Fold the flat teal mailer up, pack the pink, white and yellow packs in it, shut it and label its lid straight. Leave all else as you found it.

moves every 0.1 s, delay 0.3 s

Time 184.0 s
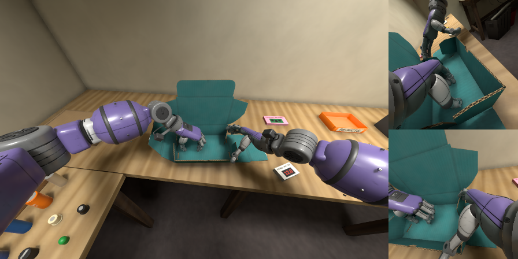C546 R529600327428570501511510599096t515464606i522630606m504630608r487631605e614557249 L495613332501600500400501495042t516484624i521428625m504425625r488422621e412556289 E500546

R495507502503506499500i494496503
R496505504502504500500i494495503
R497503507501503500500i493495503
R499503508m502500500
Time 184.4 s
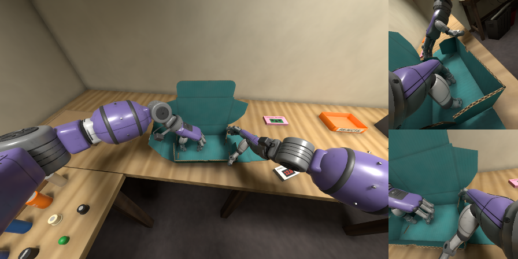C546 R528602326430571510517503598096t515464606i523632605m504630608r487631605e613560247 L495613332501600500400501495042t516484624i521428625m504425625r488422621e412556289 E500546

R499502509m502502499
R499503510499501501500i494497502m503502499
R499503510m503503499
R499503510499501500500
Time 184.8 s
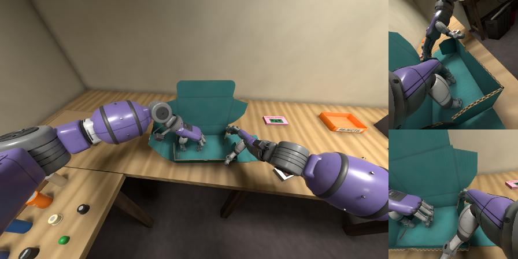C546 R527602328431571516522499598096t515463606i522629607m503628610r487631605e612563247 L495613332501600501400501495043t516484624i521428625m504425625r488422621e412556289 E500546

R499504508i493498501m503502499
Rm503502499
R499505503
Rt500501501m503501499
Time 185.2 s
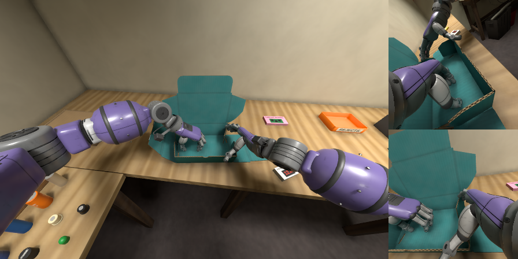C546 R527602331431571517522499597096t515463606i522629608m504630609r487631605e611564249 L495613332501600501400501495043t516484624i521428625m504425625r488422621e412556289 E500546

hold
hold
R500505502t500502502i498496502m501498501r500498501
R501504501t500508506i499493504m500496502r500496503
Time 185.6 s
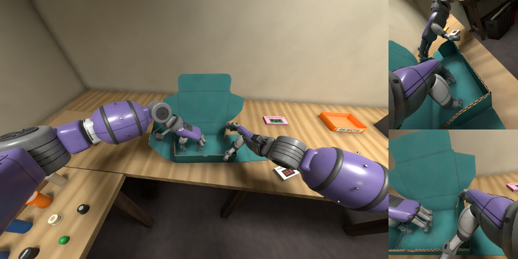C546 R527601332432571517523499597096t515463606i521630607m504631608r487631605e610564250 L495613332501600501400501495043t516484624i521428625m504425625r488422621e412556289 E500546

R502504501498500501500t500517511i499488507m500493504
R502503501t500528515i498483509m500490505r500496504
R502503502t500531514i498481508m500490504r500496503
R502504501498499500500t499523509i498486506m500493503r500496503
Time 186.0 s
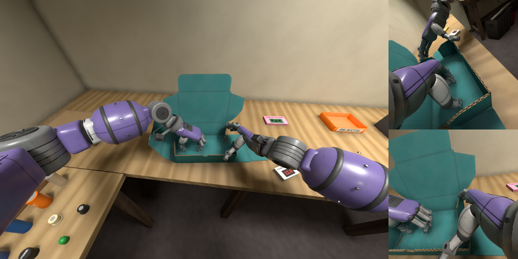C546 R527601332432571517523499597096t516465607i522628608m504630608r487629606e611564249 L495613332501600500400501495043t516484624i521428625m504425625r488422621e412556289 E500546

R503504503t498515506i499494503m501497502r500496503
R503503504t497508503i499500501m501499502r500497503
R504502504499499500500t496502501i499502500r500497503
R505501504t496503501i499500501m501498503r500496503
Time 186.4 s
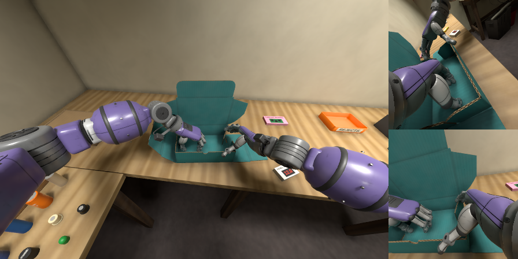C546 R528601331431571515522501598096t519484619i522610617m503620612r487624610e612562249 L495613332501600501400501495043t516484624i521428625m504425625r488422621e412556289 E500546

R505501503498499500500t498507501i498497502m501495504r500495503
R504501502498499501500t499510502i498495503m501494504r500495503
R504501503498498501500t500512503i498494503m501493504r500496503
R504501503t500513503i498493503m501493504r500496502
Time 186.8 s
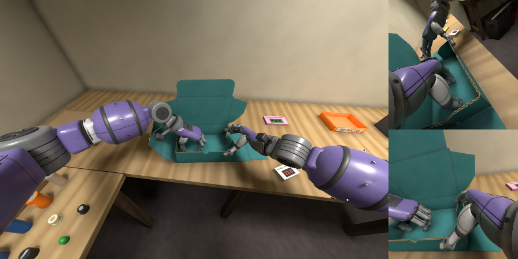C546 R529601331431571514521501598096t516488621i523611618m503620614r487619614e612561249 L495613332501600501400501495043t516484624i521427625m504425625r488422621e412556289 E500546

R503501503498499500500t500515503i498492503m501492504r500496502
Rt499518502i498491503m501492503r500496502
Rt499511502i498495502m501494503r500497502
Rt499509503i498495504m501491505r500494502
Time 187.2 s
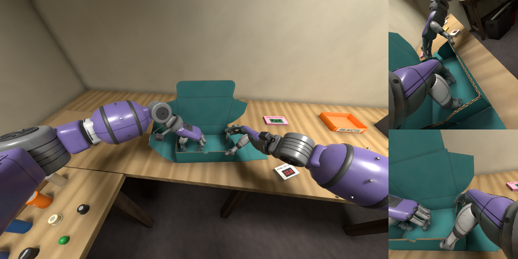C546 R530601331430570512519503598096t517490622i523607621m503615618r488614618e613559249 L495613332501600501400501495043t516484624i521427625m504425625r488422621e413556289 E500546

Rt499503502i498499502m501494504r500492502
Rt499500501i498501501r500494501
Rt499497499i498503499m501498501
R499504501499503500500r500499500
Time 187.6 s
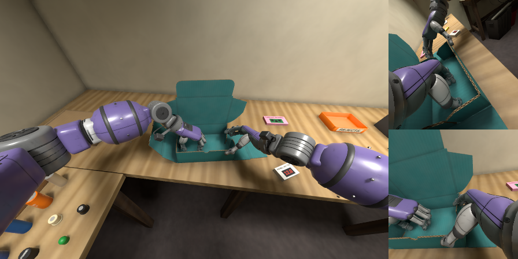C546 R530600331430571511519503598095t516495624i523601625m503610622r488608620e613559249 L495613332501600501400501494043t516483623i521426625m504424625r488422621e412556289 E500546

R497504500498506500500t500502501i498501500m501494502r500495500
R495504500498507500500
R494504501498508501500t500503501r500496500
R495505501498507501500t501502501m502495501
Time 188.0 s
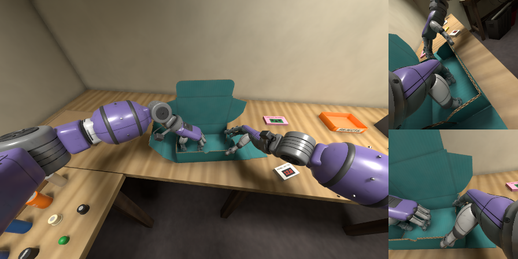C546 R531600331430571512520503598096t515491623i523600626m503609624r488602621e613559249 L495613332501600501400501494043t516483623i521426625m504424625r488422621e412556289 E500546

R496505500497507501500i497500500
R497504501
Rt501501501
hold
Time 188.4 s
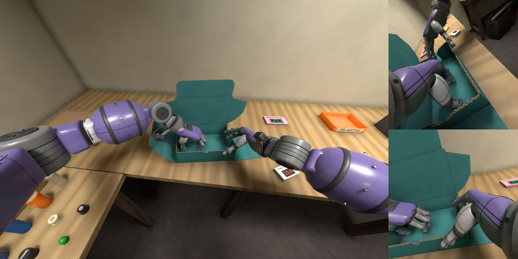C546 R529601331431570518530504595096t514491624i524600626m502607625r488597621e611563248 L495613332501600501400501494043t516483623i521426625m504424625r488422621e412556289 E500546

hold
hold
hold
hold
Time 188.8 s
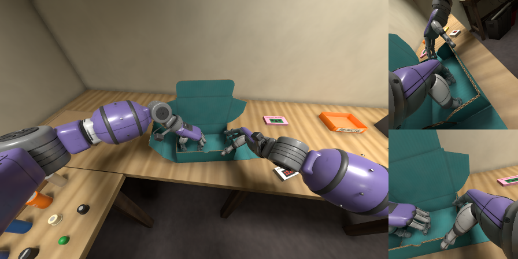C546 R529601330432571520533505594096t514490623i524600626m503607625r488597621e610565249 L495613332501600501400501494043t516483623i521426625m504424625r488422621e412556289 E500546

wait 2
L498512498
L498509498
L499507498
L499504498
L499502498
L499500499i500499500
L499498500
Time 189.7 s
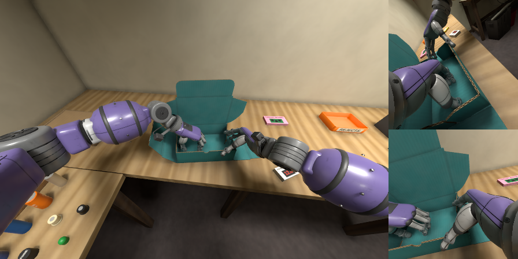C546 R528601330432571520533505594096t514489623i524600626m503607625r488597621e610564248 L495613331501600500400501495043t515482624i521425625m504424625r488422621e412556288 E500546

L499495500t501501501i500499500
L500491500
L500490500
L500493501
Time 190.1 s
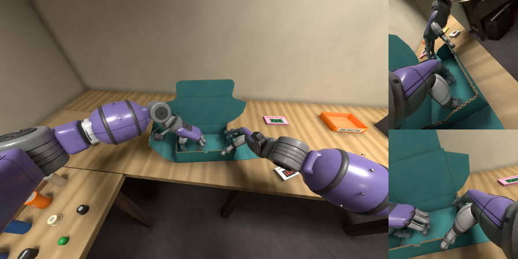C546 R528601330432571520533505594096t514489623i524600626m503607625r488597621e610564248 L494612331502600500400502495044t515483624i521424625m504423626r488422621e412556288 E500546

hold
hold
hold
hold
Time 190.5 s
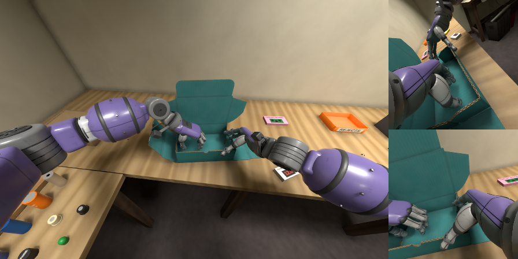C546 R528601330432571520533505594096t514489623i524600626m503607625r488597621e610564248 L494609331502600500400502495045t515483625i521424625m504423626r488422621e411555288 E500546

hold
hold
L500501501
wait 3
L503486500
L506469501e500483507
L505453501e499475508
L501447500e497473506
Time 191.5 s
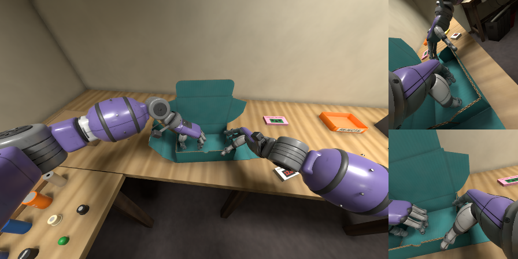C546 R528601330432571520533505594096t514489623i524600626m503607625r488597621e610564248 L494609331502600500400502495045t515483625i521424625m504423626r488422621e411555288 E500546

L497442501
L491446500500500499500t500502500i500498500m500498500r500498500
L474460500500500494500t500503500i500497500m500497500
L455481499500500488500
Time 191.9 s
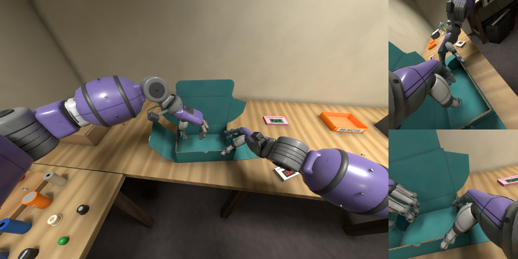C546 R528601330432571520533505594096t514489623i524600626m503607625r488597621e610565248 L496587331502600500400502495045t515483625i521424625m504423626r488422621e410544291 E500546

L441496499500500483500e453512460
L438504498501500482500
L438507498501500482500
L439509498500500483500
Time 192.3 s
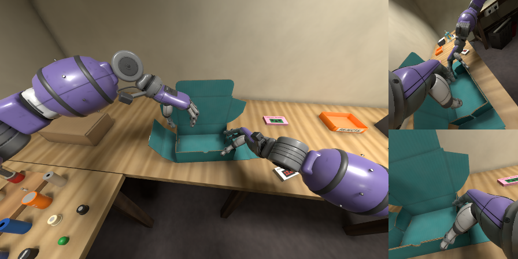C546 R528601330432570520533505594096t514489623i524600626m503607625r488597621e610565248 L484575331513599501401513495050t515486625i521421625m504421626r488421621e402542286 E500546

L438509499500500482500
L443512499500500483500e485508473
L455525500501500487500e493510483
L471539500500500492500e501515492
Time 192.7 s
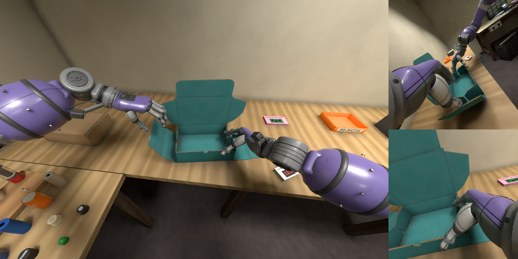C546 R528601330432570520533505594096t514489623i524600626m503607625r488597621e610564248 L459578330538593502407538495050t515486625i521421625m504420626r488421621e386547268 E500546

L492544500500501496500e507519500
L508539501e508516504
L520518502500500501500
L526499503
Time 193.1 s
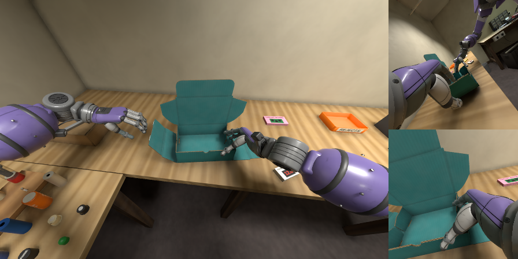C546 R528601330432571520533505594096t514489623i524600626m503607625r488597621e610565248 L444589330553585503415553495050t515486625i521421625m504420626r488421621e383552260 E500546

L529488503500500502500
L530487503500500503500
L530487503500500503500
L531488503500500503500
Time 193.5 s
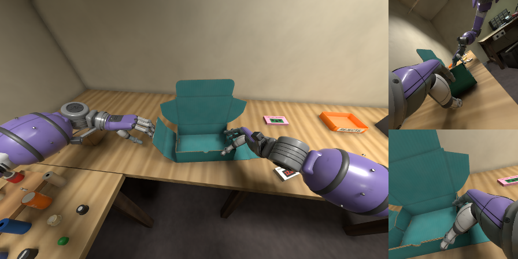C546 R528600330432571520533505594096t514489623i524600626m503607625r488597621e610564248 L452594330553585503415553496050t515486625i521421625m504421626r488420621e385556262 E500546

L534494503499501504500m500495500
L536499503499501505500m500494501e512498517
L535504503500500505500m499494501e513498517
Rt501499500i499502499m500502499r500505499 L532506503500500505500e513499517
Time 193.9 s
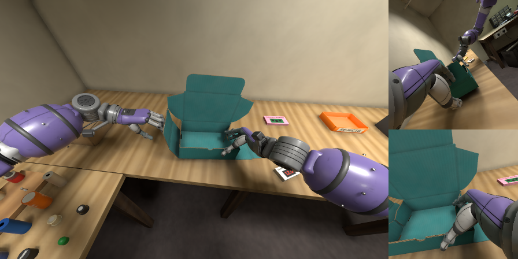C546 R529601330432571520533506594096t514489623i523602626m502606625r488597621e611564248 L463589331549587503413549495048t515486625i521421625m504425625r488420621e387555265 E500546

Rt501494498i500506498m500505499r500512499 L527513503500500504500m500499500
Rt500490495i500513494m500509496r500515497 L523519504500500504500m500501500
Rt500491495m500508496r500511496 L517519504500500507500m500502500
Rt503492496i500508496m500507497r500507496 L513516503499500512500
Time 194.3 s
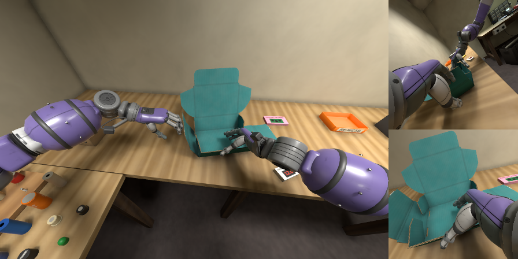C546 R528602330432571519533507594096t515491624i521600626m504604625r488600621e610565248 L477591332543590502410543495051t515486625i521421625m503419626r488420621e392555272 E500546

Rt499497498i501506496m500504498 L510510503499500516500m501501499
Rt495499499 L507506502499500518500
Rt498499499i500505496r500501500 L505506502499500520500
Rt497498499 L505507503500500520500e516480519
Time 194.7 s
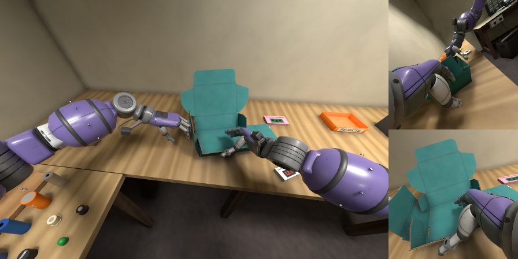C546 R528601330432571519533507594096t517480619i520609623m504614621r488615617e610565248 L483598334532595501405532495050t515486625i521421625m504421626r488420621e398556278 E500546

Rt501499500 L504508503499500520500
Rt502499500 L504507502499500520500m499499500
L503509502499500520500
L503508502500500519500
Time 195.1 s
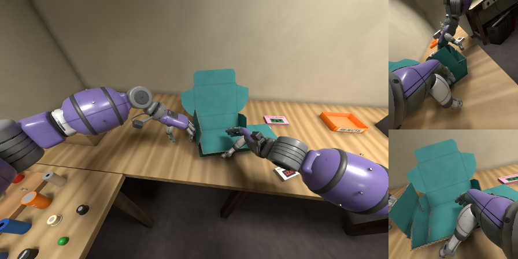C546 R528601330432571519533506594096t513479618i521614619m504615620r488616616e610565248 L484601335505600500400505495050t515486625i521421625m505421625r488420621e404550285 E500546

L502508502499500518500m500499501
L502507502499500516500
L501504502500500510500
hold
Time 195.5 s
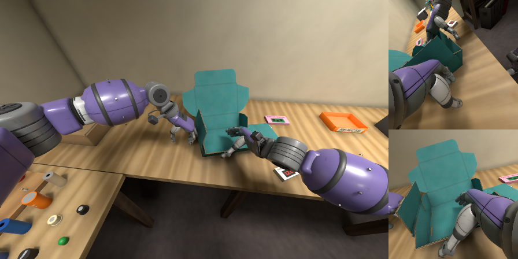C546 R528602330432571519533507594096t515479618i521615619m504615620r488616616e610565248 L484605336475597499403474495050t515486625i521421625m504421625r488420621e415543294 E500546

hold
hold
hold
hold
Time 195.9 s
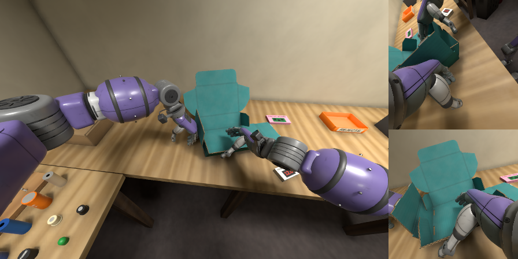C546 R528602330432571519533507594096t515479618i521615619m504615620r488616616e610565248 L484606336466594498406466495051t515486625i521421625m504420626r488420621e419542296 E500546

L501500499
hold
hold
hold
R502487497 L487494496
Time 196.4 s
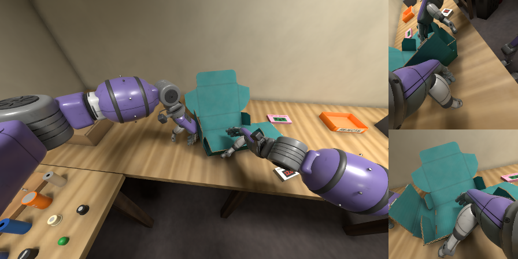C546 R528602330432571519533507594096t515479618i521615619m504615620r488616616e610565248 L484606336466594499406466495051t515486625i521421625m504420626r488421621e419542296 E500546

R505473495e510482500 L474486492r500499500e476490491
R511463498e513474500 L470472488e470482488
R517462503e513471498 L477461485500499500500t500497500i500503500m500504500r500503500
R527468508 L491459484501494499500t500491500i500505500m500506500r500509500
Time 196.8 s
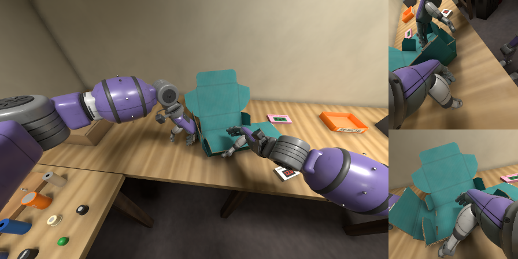C546 R529598329432570519533507594096t515479618i521615619m504615620r488616616e610564248 L481604335466594499406466495051t515486625i521421625m504420626r488420621e417542295 E500546

R534478512 L504466484503489497500t500495500i500505500m500506500r500505500
R540487515 L514477486504484496500t500495500i500505500m500506500r500505500
R541491515 L519485489505482496500t500496500i500505500m500505500r500504500
R542493515 L521490490505482496500t500497499i500501500m500501499
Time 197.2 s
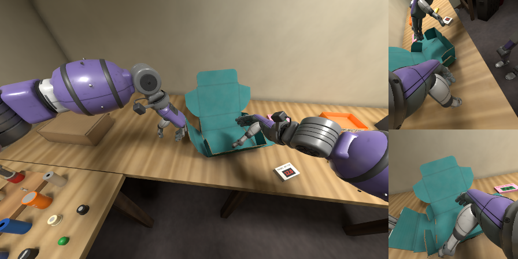C546 R537585331432571519533507594096t515479618i521615619m504615620r488616616e616553247 L474590329467595498406467490041t515481625i521424625m504425626r488426621e406534290 E500546

R542492516 L522490489506482495500t501489498i500505499m500503499
R537493514 L522490489506481495500t501483496i500509498m500505499
R530495511 L522490489506481495500t501484496i500510498m500506499
R517498506 L522490489506481495500t499507502i500497501m500498501
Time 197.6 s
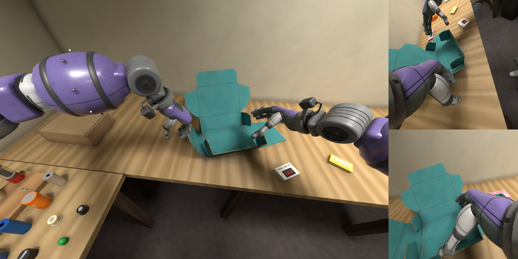C546 R554581337432570519533507594096t515479618i521615619m504615620r488616616e620544242 L482583324473596498410475465032t515476624i521429625m504430625r488430621e404531289 E500546

L522490489506481495500t499513503m500496501
R501500500 L522490489506481495500
L521491490506482496500e519494511
L522493491506481496500e525494513
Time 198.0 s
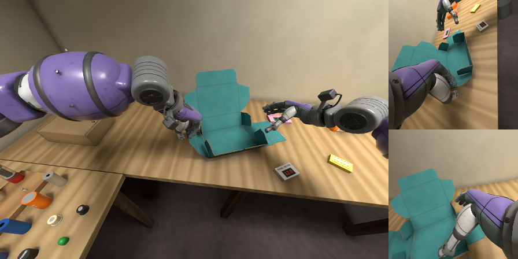C546 R564579341432570519533507594096t515479618i521615619m504615620r488616616e621540240 L491579320480598501421485440019t515468623i521434625m504433625r488430621e406530290 E500546

L523496493506481495500
L523502496506481495500
L524506499506482495500
L525508501506482496500
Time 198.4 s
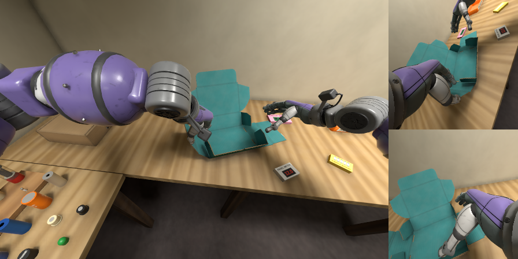C546 R564579341432571519533507594096t515479618i521615619m504615620r488616616e621540240 L500576316486599505439495421029t515475624i521431625m504431625r488430621e414528295 E500546

L525508501506482496500
L525508501506481495500
L525508501506481495500e540508506
L524508501506482495500
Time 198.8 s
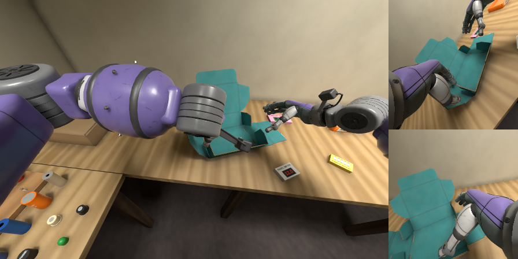C546 R564579341432571519533507594096t515479618i521615619m504615620r488616616e621540240 L510578316490599510462506408030t515475624i521431625m504431625r488430621e428530300 E500546

L525508500506482496500
L525508500506482496500e543505499
L525509501506481496500e544505496
L524512502506482496500e540510493
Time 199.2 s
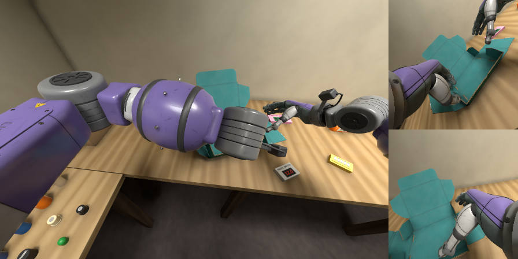C546 R564579341432571519533507594096t515479618i521615619m504615620r488616616e621540240 L520581316494598516488515402030t515475624i521431625m504431625r488430621e445534302 E500546

L522518501506484496500e537519491
L514532503504489497500e521534490
L505544507e505547488
L499543510e494547488
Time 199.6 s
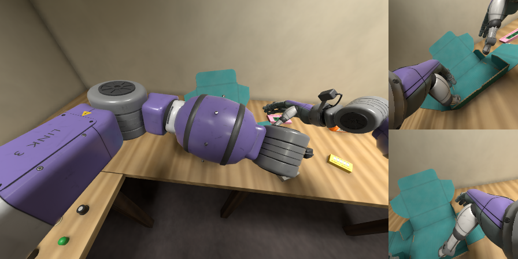C546 R564579341432571519533507594096t515479618i521615619m504615620r488616616e621540240 L530586317494597523515523404030t515475624i521431625m504431625r488430621e462538301 E500546

L497534511e492537489
L498519507e494521493
hold
R500501500
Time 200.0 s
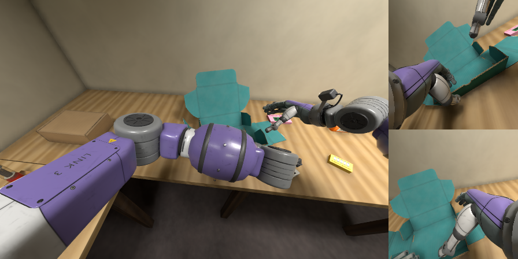C546 R564579341432571519533507594096t515479618i521615619m504615620r488616616e621540240 L533601320494597524522525406030t515475624i521431625m504431625r488430621e467554296 E500546

Lt500497500i500503500m500503500r500502500
Lt500495500i500505500m500505500r500505500
Lt500495500i500505500m500505500
Lt500496500i500505500m500505500r500505500
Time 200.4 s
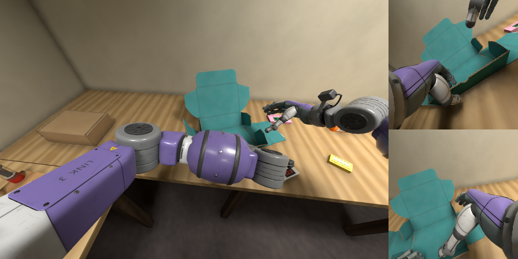C546 R564579341432571519533507594096t515479618i521615619m504615620r488616616e621540240 L532604321494597525522525406029t515475624i521431625m504431625r488430621e466559294 E500546

Lt500496500i500505500m500505500r500505500
Lt500496500i500505500m500505500r500505500
Lt500496500i500505500m500505500r500505500
Lt500496500i500506500m500505500r500505500
